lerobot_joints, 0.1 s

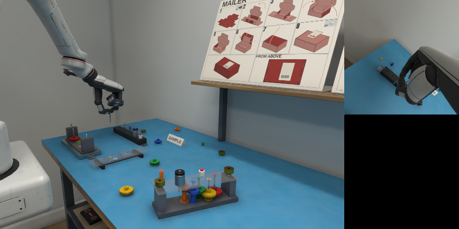R joints -48 26 109 -80 31 92, 559 423 109, 10 1 -99, 98 16 10, 0, tips 25 56 154, 27 76 156, 9 61 96, -14 58 85, -30 58 77. Torso joints 528. Base. Camera 93 -605 361, 61 76 -23, 78 -62 -1
{"j1.pos": -47.6, "j2.pos": 26.3, "j3.pos": 108.6, "j4.pos": -79.6, "j5.pos": 30.8, "j6.pos": 91.6, "grip.pos": 0, "thumb_x.pos": 24.8, "thumb_y.pos": 55.9, "thumb_z.pos": 153.8, "index_x.pos": 26.6, "index_y.pos": 76.2, "index_z.pos": 156.0, "middle_x.pos": 9.0, "middle_y.pos": 61.5, "middle_z.pos": 95.8, "ring_x.pos": -13.6, "ring_y.pos": 57.6, "ring_z.pos": 85.5, "little_x.pos": -30.0, "little_y.pos": 57.6, "little_z.pos": 76.9, "t1.pos": 528.2, "forward.pos": 0.0, "left.pos": 0.0, "turn_left.pos": 0.0}

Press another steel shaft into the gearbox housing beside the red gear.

{"j1.pos": -49.1, "j2.pos": 20.5, "j3.pos": 118.0, "j4.pos": -86.6, "j5.pos": 24.9, "j6.pos": 97.5, "grip.pos": 0, "thumb_x.pos": 25.8, "thumb_y.pos": 61.9, "thumb_z.pos": 150.8, "index_x.pos": 27.6, "index_y.pos": 70.7, "index_z.pos": 152.7, "middle_x.pos": 9.0, "middle_y.pos": 61.5, "middle_z.pos": 91.7, "ring_x.pos": -14.6, "ring_y.pos": 58.6, "ring_z.pos": 81.5, "little_x.pos": -29.9, "little_y.pos": 58.5, "little_z.pos": 74.0, "t1.pos": 528.2, "forward.pos": 0.0, "left.pos": -0.1, "turn_left.pos": 0.0}
